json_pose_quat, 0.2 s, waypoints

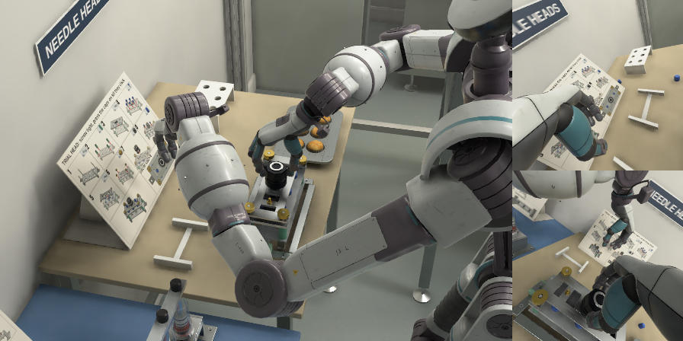R 502 -103 174, 2 1 -100, 99 15 2, 47, tips 22 23 153, 34 90 155, 9 91 154. L 748 -43 193, 0 0 -100, -82 58 0, 38, tips 21 -29 153, 34 -87 154, 9 -87 154. Base. Camera 92 1260 1349, 25 -73 -64, -95 -30 -3
{"right": {"position": [0.502, -0.103, 0.174], "rotation": [0.004, 0.651, 0.759, 0.012], "gripper": 0.047, "thumb": [0.022, 0.023, 0.153], "index": [0.034, 0.090, 0.155], "middle": [0.009, 0.091, 0.154]}, "left": {"position": [0.748, -0.043, 0.193], "rotation": [0.001, -0.461, 0.888, 0.002], "gripper": 0.038, "thumb": [0.021, -0.029, 0.153], "index": [0.034, -0.087, 0.154], "middle": [0.009, -0.087, 0.154]}, "base": [0.000, 0.000, 0.000]}

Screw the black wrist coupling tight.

{"right": {"position": [0.501, -0.106, 0.176], "rotation": [0.004, 0.619, 0.785, 0.007], "gripper": 0.032, "thumb": [0.022, 0.029, 0.152], "index": [0.033, 0.086, 0.154], "middle": [0.009, 0.088, 0.153]}, "left": {"position": [0.748, -0.042, 0.193], "gripper": 0.039, "index": [0.033, -0.088, 0.154]}, "base": [-0.001, 0.001, 0.000]}
